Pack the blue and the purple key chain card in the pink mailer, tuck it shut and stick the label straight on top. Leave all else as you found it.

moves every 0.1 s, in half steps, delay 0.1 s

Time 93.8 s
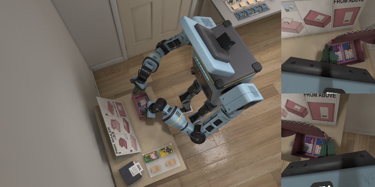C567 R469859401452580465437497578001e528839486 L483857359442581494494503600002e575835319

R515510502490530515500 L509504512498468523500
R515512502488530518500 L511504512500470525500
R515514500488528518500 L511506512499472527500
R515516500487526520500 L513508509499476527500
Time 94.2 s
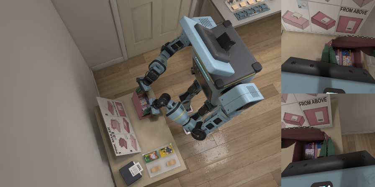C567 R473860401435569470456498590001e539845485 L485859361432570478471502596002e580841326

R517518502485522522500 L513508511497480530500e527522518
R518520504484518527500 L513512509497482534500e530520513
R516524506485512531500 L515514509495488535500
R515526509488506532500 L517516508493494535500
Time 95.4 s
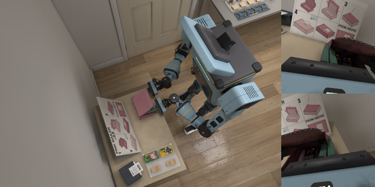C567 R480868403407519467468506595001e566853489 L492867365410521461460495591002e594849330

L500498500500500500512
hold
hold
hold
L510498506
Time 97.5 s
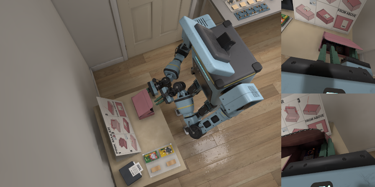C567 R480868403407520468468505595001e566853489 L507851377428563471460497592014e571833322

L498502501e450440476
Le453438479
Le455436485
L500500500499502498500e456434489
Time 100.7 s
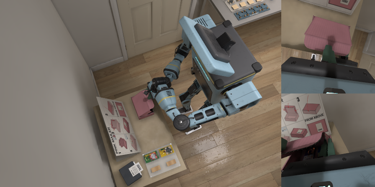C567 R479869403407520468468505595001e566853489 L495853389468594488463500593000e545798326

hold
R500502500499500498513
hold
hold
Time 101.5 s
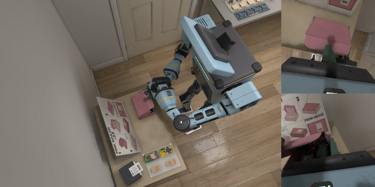C567 R480869403408521468468505595014e566853489 L495853389468594488463500593000e545798326

R542490524501496498500
R540484541501492496500
R520482559500484492500e490462594
R497480567500476485500e456440615
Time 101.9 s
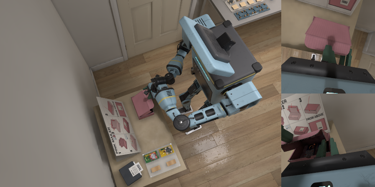C567 R488866411411525462463506593014e569849502 L495853389468594488463500593000e545798326

R478474549501468481500e423424609
R470468518500462477500e397414587
R467466492502460475500
R468468480501458473500
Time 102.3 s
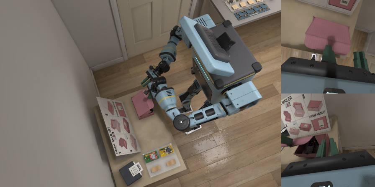C567 R482860417429539442442513580014e549831521 L495853389468594488463500593000e545798326

R471468477502460475500
R474472478502466477500
R478476479501468479540
R481482476501472481540
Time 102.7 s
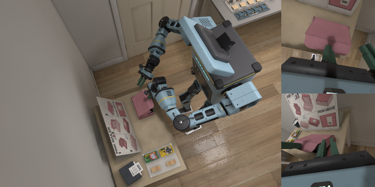C567 R477855413454550427426523563014e529813524 L495853389468594488463500593000e545798326

R485490473500476484540
R490496470500476485540
R490498470500478485540
R491500465500478485540
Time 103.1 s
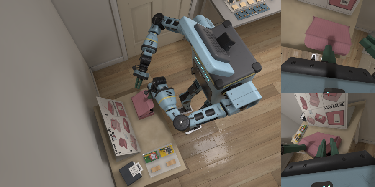C567 R474853407473555421419532550027e517801519 L495853389468594488463500593000e545798326

R491508459503480487540
R492512454503480487539 L500500500
R494514454502480485500e479526450
R494514446500476484500e486552438
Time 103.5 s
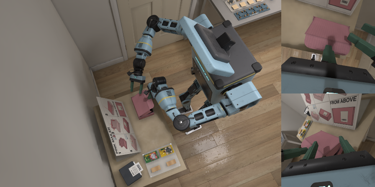C567 R473856398491558419416539538080e509800509 L495853389468594488463500593000e545798326

R493524427501466479500e477560407
R493526417502462475500
R495518425500466477500
R495510450500478485500
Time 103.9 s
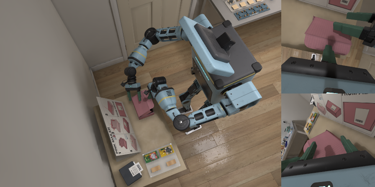C567 R471860382521558421417553517080e504810487 L495853389468594488463500593000e545798326

R498508478500490494500
R499502496
hold
hold
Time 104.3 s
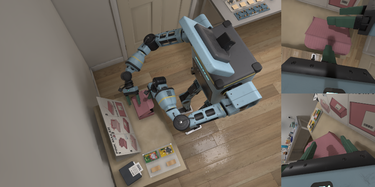C567 R471861379526557422418556513080e503811481 L495853389468594488463500593000e545798326

hold
R497522505 L502510506506502498500
R496546507500502500500 L505520511512504497500
R496558507 L507524511519504495500
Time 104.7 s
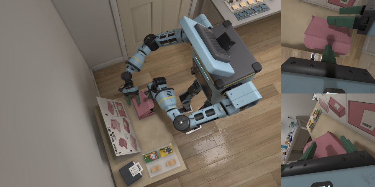C567 R471866380526557422418556514080e504814480 L496855390469595492464496593000e546800325

R495550505 L510524506523504494500
R503530505501500504500 L511524503525504493500
R512512505500498506500 L511524503525504493500
R520504505498494509500 L511522503523504494500
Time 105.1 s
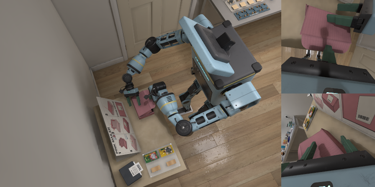C567 R471872381525557422417554513080e506817479 L498860391473596510467481592000e551806319

R522502507496492509500 L512522505523506494500
R520500505496494509500 L509518504525506493500
R516502504498496507500e502496514 L509514502525504493500e524514473
R509502502499496504500 L509502502521504494500
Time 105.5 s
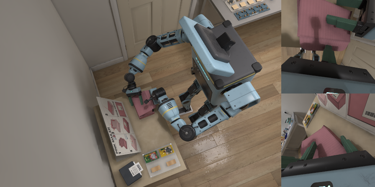C567 R476873382525557422413549508080e507818483 L500863392477593528469466589000e556810313

L510486506517504495500
L517478510517504495500
L524476514519504495500
L530488519517502495500
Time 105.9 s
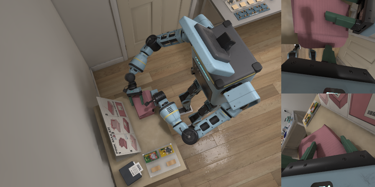C567 R476873382525557422412548507080e507817483 L503859394481589541470455584000e560811309

L531502523512502497500
L521522515506502498500
L508536506504500499500
L502540501
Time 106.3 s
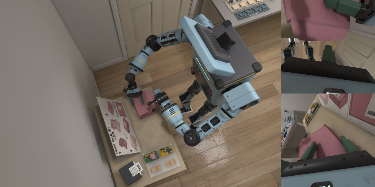C567 R476873382525557422413548507080e507817483 L508863397483587547470450581000e562815309

L498534499
L487522497
L478514493
L480514493499500502500
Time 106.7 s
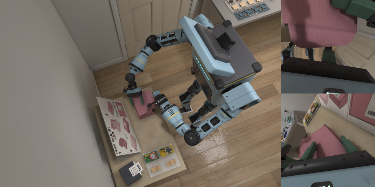C567 R476873382525557422413548507080e507817483 L505868396483587547470450581000e563818311

L486520495498498507500
R500502500501500498500 L486524495496494509500
R502500499503500495500 L482522494497492511500
R502500499504500491500 L480516495495492514500e502504501
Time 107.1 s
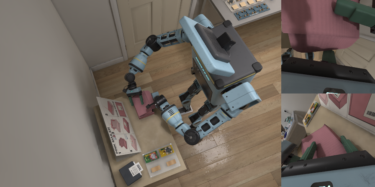C567 R476873382526557422413549508081e507817483 L502873395476586544470450581000e564820311

R502498499503500489500 L480508495495492514500e500502500
R501498498505500486500 L480496495495492514500
R499498498505500486500 L480490493497492511500
R502500499503498489500 L475492492
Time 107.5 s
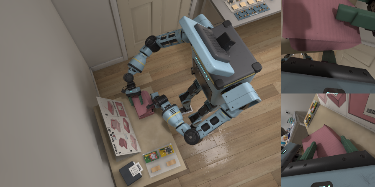C567 R475872382530557424418556510080e506816480 L498873394466585540470450581000e564820311

R502502499 L473498491
R504506501500500506500 L480498493
R505510503496500518500 L491498496501502498500
R508512506494498524500
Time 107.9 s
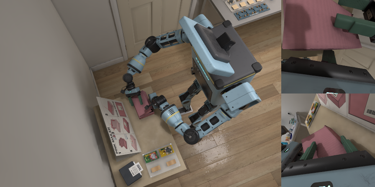C567 R475871382528557423416554509080e506816481 L495873393466585540470450581000e563819312

R510516506493498527500
R507512502493496529500 L500498500
R509514502495492528500 L504498501
R510520499496488526500 L509498504
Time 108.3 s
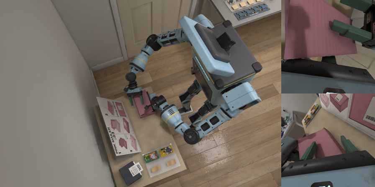C567 R476872382520556419408538504080e509819486 L496874393466585540470450581000e563819312

R510522499498484523500 L511496503
R506518500500488516500 L507496502
hold
R505512503
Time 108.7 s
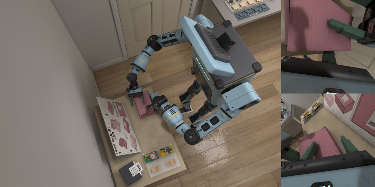C567 R476873382520556419404529497080e509820485 L497874394466585540470450581000e564820312

hold
hold
hold
R505506513505510488500 L499494502501502502500
R510502522508520475500e499484527 L498494507
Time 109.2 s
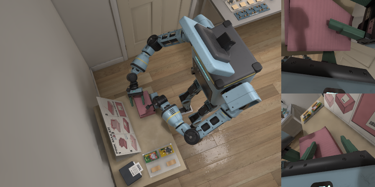C567 R477873382520556419405530497080e510820486 L497874394466585540470450581000e564820312

R507500517505512486500e497486521 L500496506500502500500
R503502505499498504500
R505508497498490517500 L506504500
R505508495497486521500 L511500503
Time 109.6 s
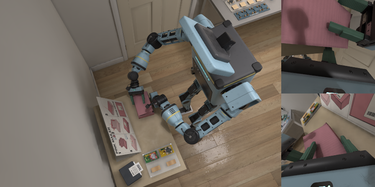C567 R478874385518556419407535503080e510819489 L497873395467585541472450582000e563820312

R503506497498490515500
hold
hold
hold
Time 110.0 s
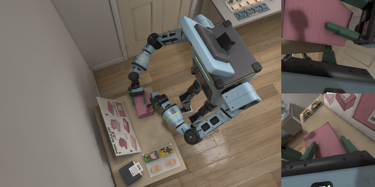C567 R479874384518556419404527498080e510819489 L499873395467585541471450582000e564820312

hold
L510494499499502502500
L521484492495506505500
R495504497500500506500 L525464469486510508500e499470465
R492504492497498513500 L524444442475512509500e494448454
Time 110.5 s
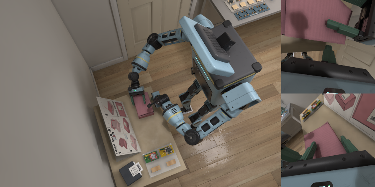C567 R478875384518556419404527498080e510820489 L502870394466585539475452584000e564817308

R492506492497494519500 L521434424467514509500
R496508493497490521500 L519436416461516508524
R501508496499490519500 L513450414459516509500
R501506496498490515500 L504464412455518510500
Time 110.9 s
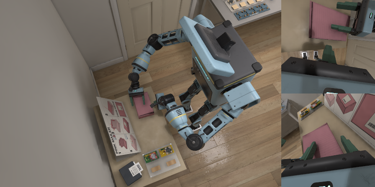C567 R477876382515556419401514492080e511821487 L507857378463590521488473595010e564805298

L496478408451520511500e497446474
L490486407451520511500e500452477
L486490407452520513500e505460478
R500498500 L486492407450520513500e507464480
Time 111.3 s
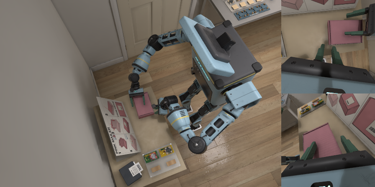C567 R477876382515556419401509488080e511821487 L506853359456590495503507600024e565795293

R498484501501500502500 L489492410450520513500e508468481
R494464500 L487490410452518513500
R495450505504498501500 L486492408452518513500
R496444518509496504500 L486492407452518513500
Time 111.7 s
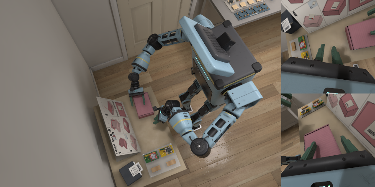C567 R477871382514557419401509488080e509818489 L503851339446579471514543589024e568789288

R499452537517492508500 L486496408453520510500
R502464555525488510500e481440538 L484500407454520512500e523482477
R503468565527486509500e483438538 L481504406454518512500e524486479
R503468567530486511500 L478506402456518512500e525492479
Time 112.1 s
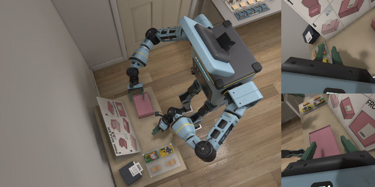C567 R476862391515569429402504483080e505806497 L500850319434560454521573565024e573786283

R503470567530486511500 L480512400457518511500e530498480
R503468565528486511500 L479516398459518511500e538514480
R500472556525488508500 L477518398459518511500e542530481
R501482543520490505500 L478524402459516511500e543540482
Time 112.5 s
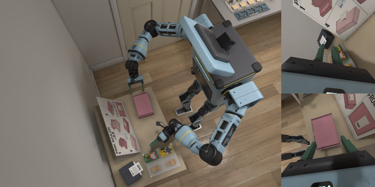C567 R476855406515583446403500474080e504796503 L496853297424538448521591536024e581788279

R502490522511494503500 L482520416466514511500e532534489
R500494508 L485512436475512509500
L493506465486506504500
L497502488
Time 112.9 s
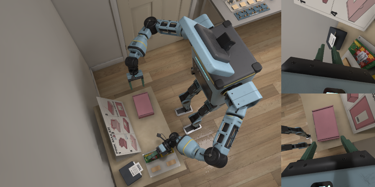C567 R476853410514587452404500471080e504794504 L493856280417521448518598512024e585793277

hold
L500502500500500500500
hold
hold
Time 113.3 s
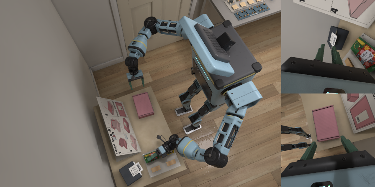C567 R476853410515587452404500471080e504794504 L492857279417521448518598511024e585793278

hold
L488512495
L476528488
L466542480500498500500
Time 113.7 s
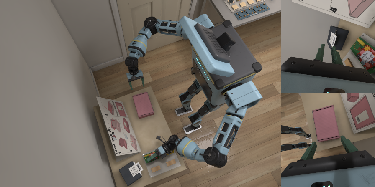C567 R477853410515587452404500471080e504794504 L490859278417521448518598511024e584795279

L461546477
L461540479500498500500
L466526480e474516526
L470512481e476506519
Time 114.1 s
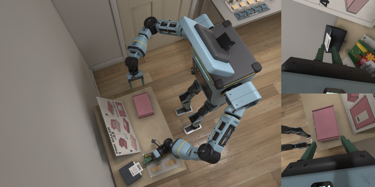C567 R476853410515587452404500471080e504794504 L482867273418520446517598511024e577801285

L472506480
L478506485
L481500491
L490500494
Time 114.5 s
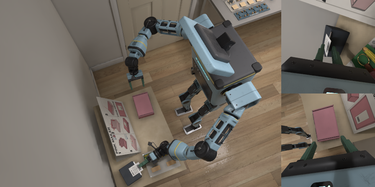C567 R476853410515587452404500471080e504794504 L477868269418520446517598511024e574802287

hold
hold
L502500499500500500476
hold
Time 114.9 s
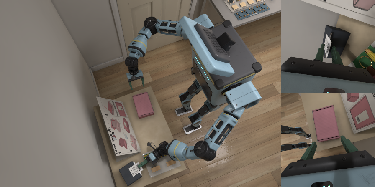C567 R477853410515587452404500471080e504794504 L477868269418521446517598511016e574802288

L500500500
hold
hold
hold
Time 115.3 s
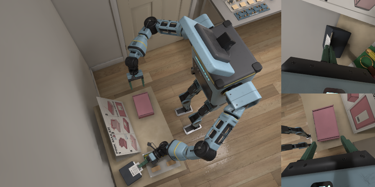C567 R477853410515587452404500471080e504794504 L477868269418520446517598511000e574802287

L500496500
L502484501
L515466509
L530452519
L542448532e529460468
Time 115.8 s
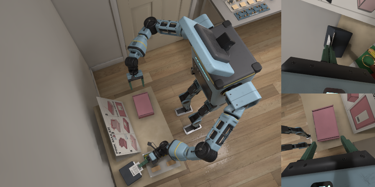C567 R476853410515587452404500471080e504794504 L479863271418521446517598511000e578797283

R500500500 L549454545500502500500e530464471
L552470563501504498500e525478479
L552486579501508498500e517492487
L553496592501510498500e509502496
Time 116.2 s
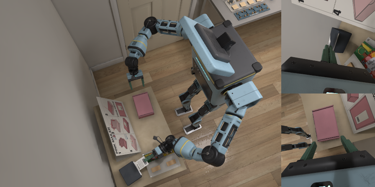C567 R476853410515587452404500471080e504794504 L489855282417522449519597512000e583792278

L552498594501508498500e502508501
L546500595501508498500e492514508
L540502597501510498500e483520515
L530502598502508499500e475522521
